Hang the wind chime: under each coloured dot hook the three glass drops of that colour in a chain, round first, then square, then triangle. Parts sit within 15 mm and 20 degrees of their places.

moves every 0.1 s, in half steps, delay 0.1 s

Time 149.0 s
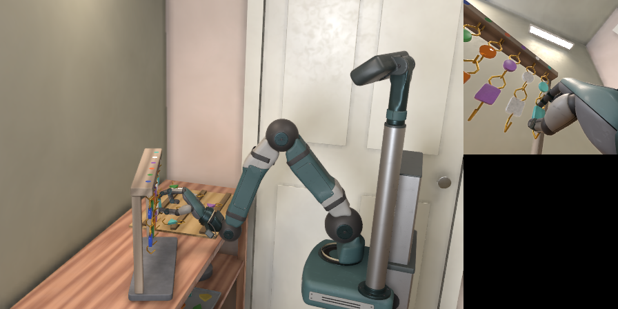C517 R451660628401513495486405527015t515526625i515569626m506544568e543600622

Rt500496500i500504500
hold
Rt500497500i500501500m500500501
Rt500499500m500500503
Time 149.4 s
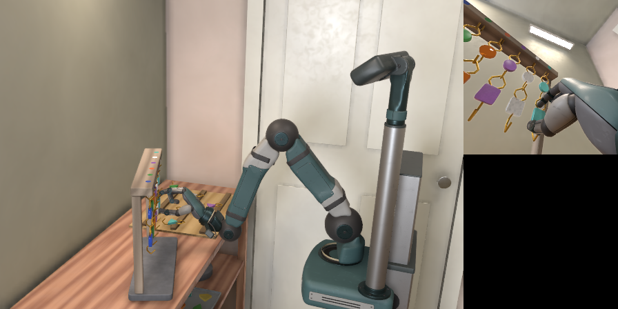C517 R451660628401513495486405527021t515522625i515572626m506544569e543600622

Rm500500504
R510494497
R523490495m500500502
R543490492
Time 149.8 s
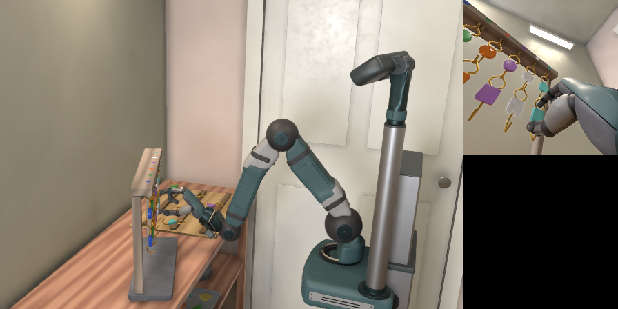C517 R452659628401513495486405527022t515521625i515572626m506544573e544599622

R554494492m500500501
R551498493
R540502495
R522504497
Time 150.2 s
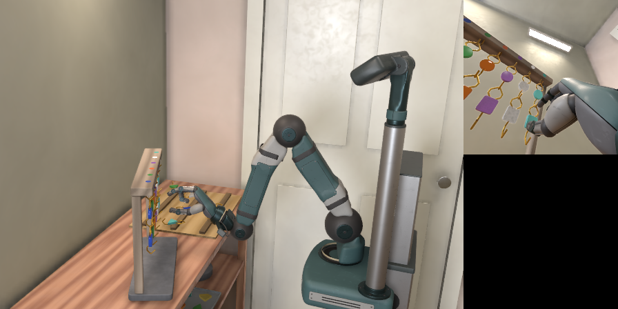C517 R462658626401513495486405527022t515521625i516572626m506543574e549596621

hold
hold
hold
R500504517501504492500
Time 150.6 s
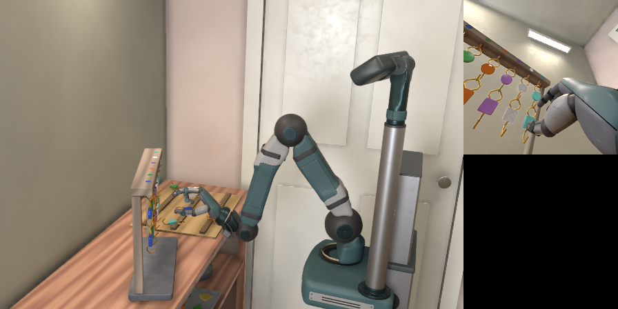C517 R465658626401513495486405527022t515521625i516572626m506544574e549596621

R499510538499510478500
R498516565498516463500
R498522589499522449500
R499530612497526435500
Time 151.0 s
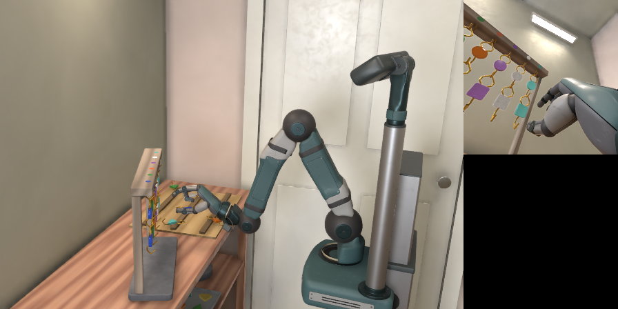C517 R464663638407536504467410530022t515521625i516572626m506544574e560590622

R500536627496528427500
R499538635496526422500
R497540639495522420500
R498536644495518418500
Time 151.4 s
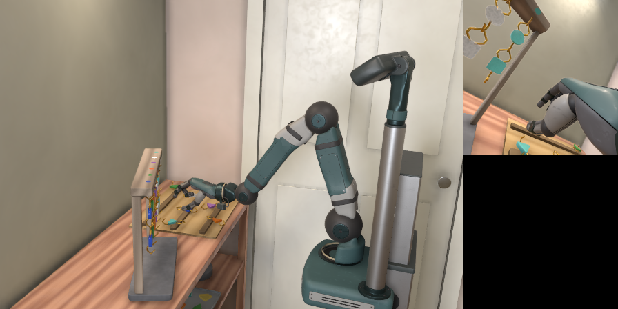C517 R464672664439578516433439541022t515521625i516572626m506544574e573586624

R498530644495512420500
R500524632493506430500
R501522617492502440500
R501528592491500454500
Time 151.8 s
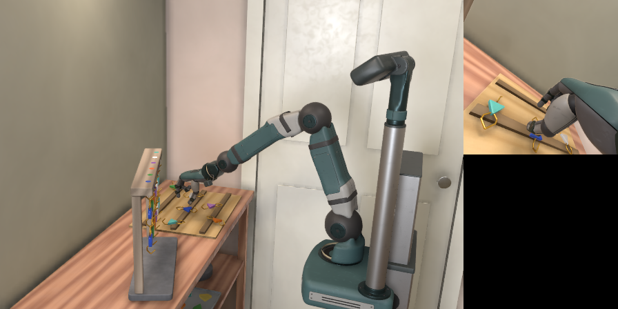C517 R465678687480597514415476547022t515521625i516572626m506544574e568588629

R502534566492498468500
R503532539496498482500
R502524520
R502514507
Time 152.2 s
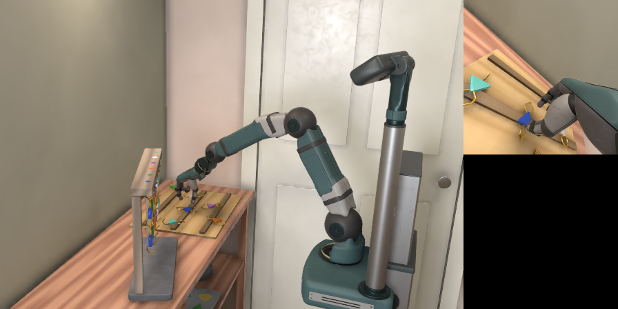C517 R466685698501600510411496546022t515521625i516572626m506544574e559594638

R501506503500500500500
hold
hold
R499508496
R498518493
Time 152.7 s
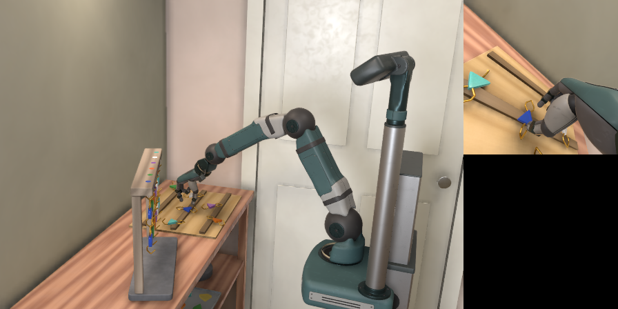C517 R466686699501600510412496546022t515521625i516572626m506544574e558595639

R498526493500498500500
R498526495
R499524496
R499520497t500507500i500494500
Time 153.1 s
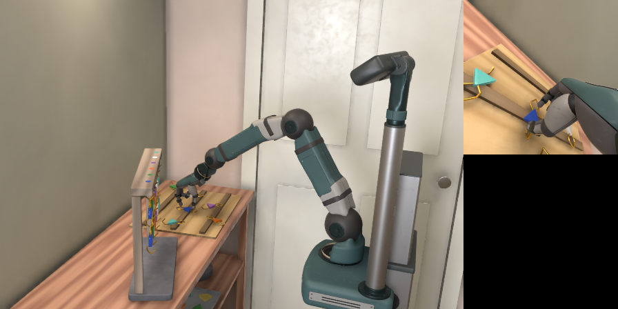C517 R466690698501600510411496546022t515521625i516572626m506544574e557596640

R501516498
R500510500i500494500
Rt500502499i500497499
Rt501504499i500495499m500500498
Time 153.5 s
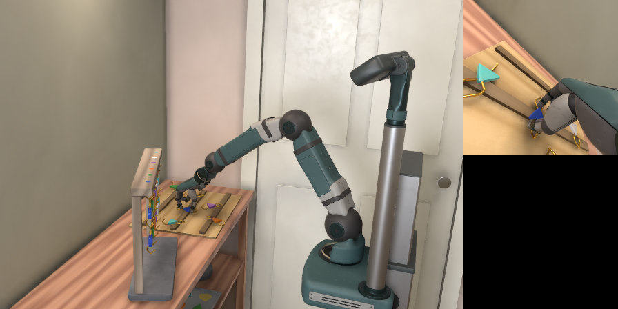C517 R465694697501600510411496546016t515525625i515569626m506544574e555596641

Rm500500497
Rt501505499m500500497
Rm500500497
hold
R500500500
R501490498
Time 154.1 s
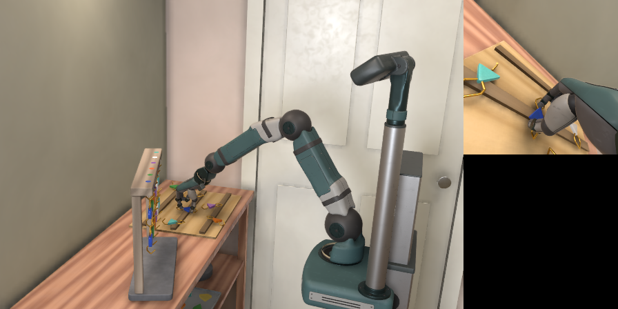C517 R465694697501600510411496546015t515526625i515568626m506544570e555597641

R502478494
R506462483501500503500
R512452466502498507500
R521450442504496512500
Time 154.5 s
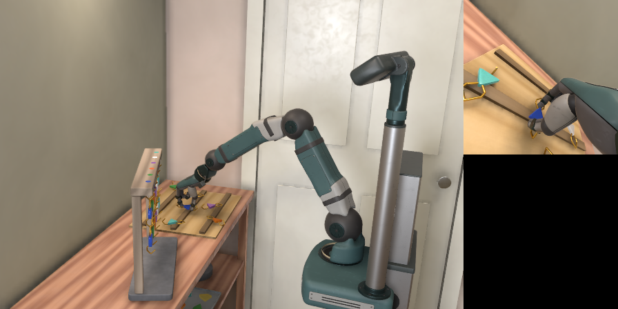C517 R466690696500600510411496545015t515526625i515568626m506544569e558595639

R529458419503494516500
R537468394503492520500
R542476377502490524500
R537484365501486526500
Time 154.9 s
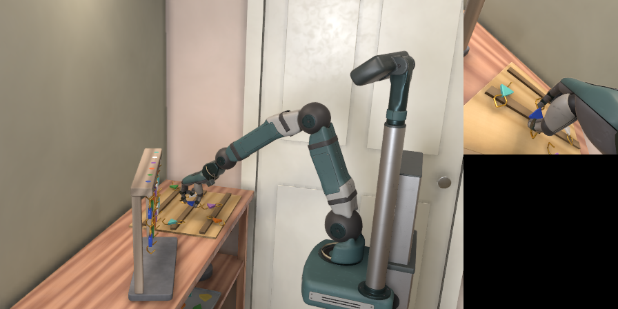C517 R471681681489599513411484542015t515526625i515568626m506544569e570587628

R527488359501484528500
R515490355498480529500t499504499i501495499m500500499
R505490353498476531500
R493492353496474530500
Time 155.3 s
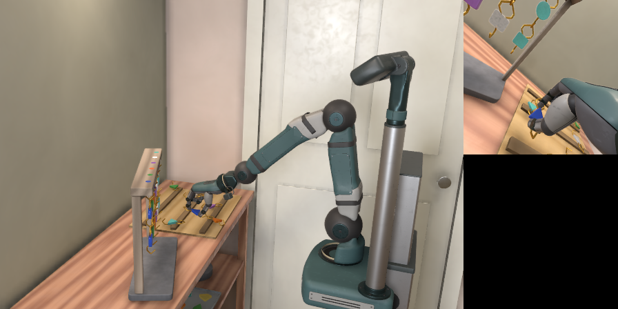C517 R477678653468594512412466532015t515526625i515568626m506544569e585583618

R484494354491472531500
R476494353489472530500
R473494355489470532500
R476494353486470533500
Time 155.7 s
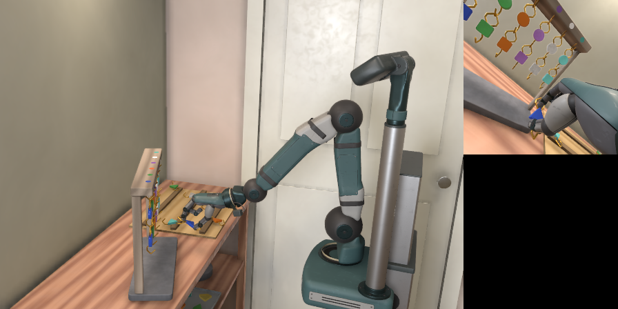C517 R474676624447585500416448518016t515526624i516568626m506544569e587583616

R480496353484470534500
R488498354480470538500
R497500359480470539500
R509504374477472541500
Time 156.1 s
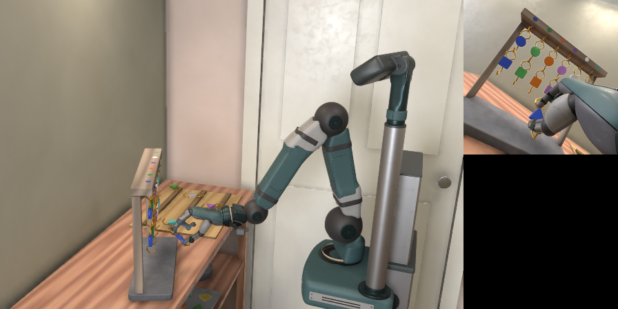C517 R469674592428566477431428507016t515525624i516568626m506544569e571586611

R514504388477474541500
R506506411480480533500
R493504430482484526500
R483504453488490515500
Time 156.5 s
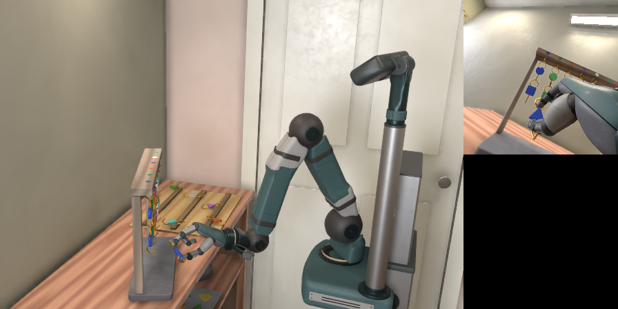C517 R471673573420545459448415509016t515525624i516568626m506544569e557592604

R479502476495496509500
R486500491
hold
hold
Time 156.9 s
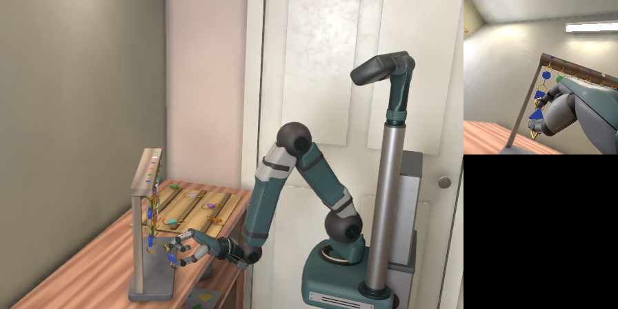C517 R467673567419536454454412511016t515525624i516568626m506544569e549597600

hold
R494500498499500502500
R486500497
R480502495499500504500
R478502496498500506500
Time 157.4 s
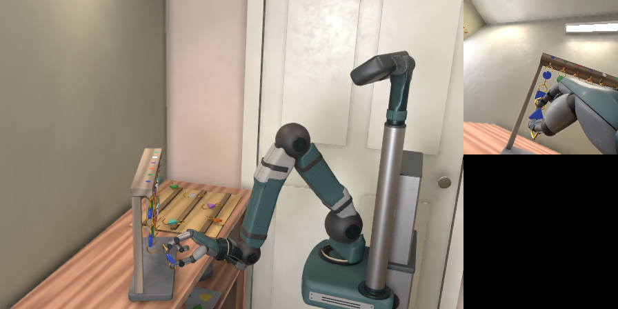C517 R466673566419535454455411511016t515525624i516568626m506544569e548598600

R478504496499500508500t501504499
R478508496499502508500
R478512496499502510500
R480516497499502515500
